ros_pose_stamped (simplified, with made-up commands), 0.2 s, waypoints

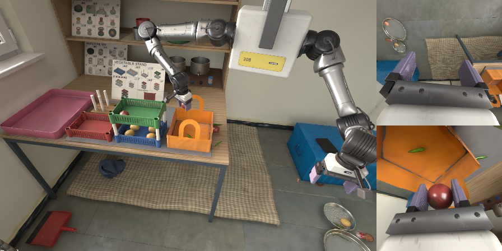R 189 -349 206, -18 10 -98, -48 -87 0, 50. L 550 301 287, 0 0 -100, 0 -100 0, 94. Base. Camera 1058 -46 813, -74 -23 -63, -33 94 4
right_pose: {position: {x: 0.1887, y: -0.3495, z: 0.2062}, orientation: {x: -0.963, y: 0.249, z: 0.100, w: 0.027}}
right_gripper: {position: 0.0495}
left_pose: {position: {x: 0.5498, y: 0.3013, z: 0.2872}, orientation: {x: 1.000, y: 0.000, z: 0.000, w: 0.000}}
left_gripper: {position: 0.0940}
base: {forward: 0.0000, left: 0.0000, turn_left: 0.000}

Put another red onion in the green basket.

right_pose: {position: {x: 0.2082, y: -0.3871, z: 0.2392}, orientation: {x: -0.963, y: 0.249, z: 0.100, w: 0.027}}
right_gripper: {position: 0.0391}
left_pose: {position: {x: 0.5499, y: 0.3013, z: 0.2873}, orientation: {x: 1.000, y: 0.000, z: 0.000, w: 0.000}}
